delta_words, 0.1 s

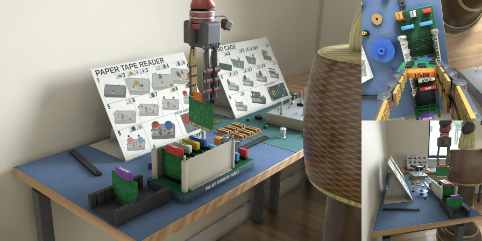R 52 286 1098, 0 100 0, 61 0 -79, 52. Base. Camera 538, 0 32 95, 100 1 0

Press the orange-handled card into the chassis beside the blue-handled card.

R right 13 down 19 away 12 ccw 8 close 9 B500500500
